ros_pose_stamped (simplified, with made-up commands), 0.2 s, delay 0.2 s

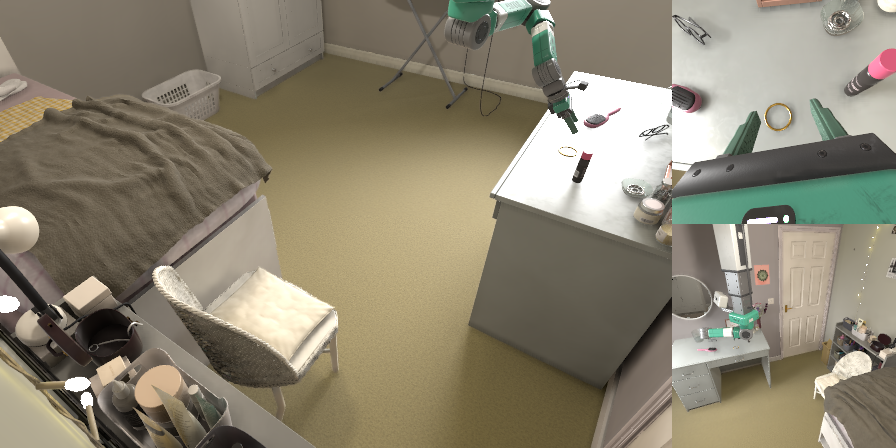R 370 -200 903, 55 -27 -79, -45 -90 -1, 70. Base. Camera -576 -1506 1739, 4 74 -68, 99 -10 -5
pose: {position: {x: 0.3700, y: -0.2004, z: 0.9035}, orientation: {x: 0.920, y: -0.217, z: 0.317, w: 0.072}}
gripper: {position: 0.0699}
base: {forward: 0.0000, left: 0.0000, turn_left: 0.000}

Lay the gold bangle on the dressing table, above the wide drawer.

finished: true
